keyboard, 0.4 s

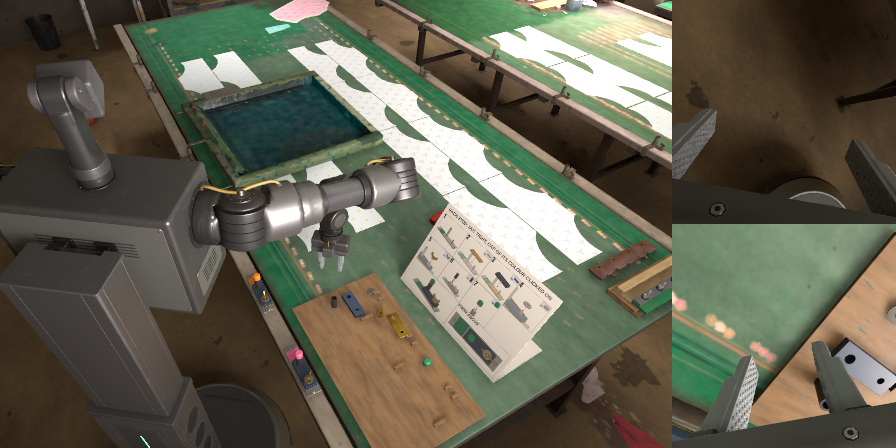R -21 1110 951, -1 100 -5, 97 0 -23, 47. L -811 1066 1111, 25 85 47, 97 -21 -14, 110. Base. Camera 1960, 0 70 71, 100 1 0

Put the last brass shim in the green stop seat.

R> d83 f8 s71 k1 q17
